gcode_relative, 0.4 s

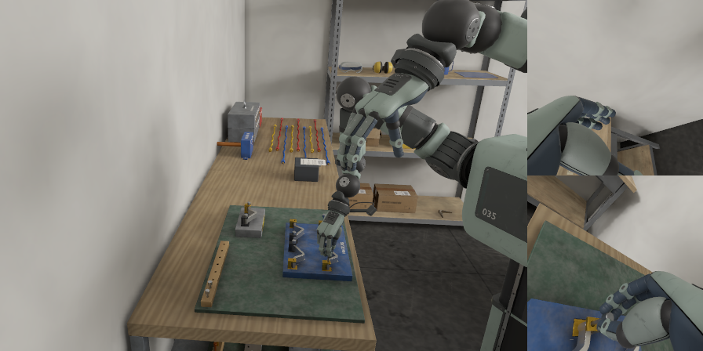R 321 -360 949, 2 2 -100, 90 43 3, 4, tips 12 32 104, 20 47 105, 5 50 104, -8 37 47. L 567 58 1415, 0 0 -100, -100 0 0, 81, tips 13 10 103, 18 -89 104, 3 -89 105, -11 -90 102. Base. Camera 951 507 1613, -40 -84 -38, -90 43 2

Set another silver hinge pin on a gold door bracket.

T1 G91 G1 X0.1 Y0.0 Z-2.0 A0.0 B0.0 C0.0 S7.0
T1 M100 (thumb) -0.9 -9.1 2.5
T1 M100 (index) 0.9 4.3 1.1
T1 M100 (middle) 0.1 5.3 1.5
